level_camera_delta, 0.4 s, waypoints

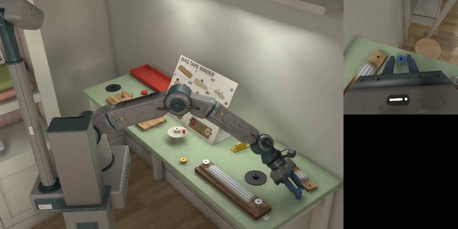R 407 1105 1196, 59 72 -38, -53 -1 -84, 34. Base. Camera 1141, -3 53 85, 100 6 0

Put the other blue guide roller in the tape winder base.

R499500500500500500477 B500500500
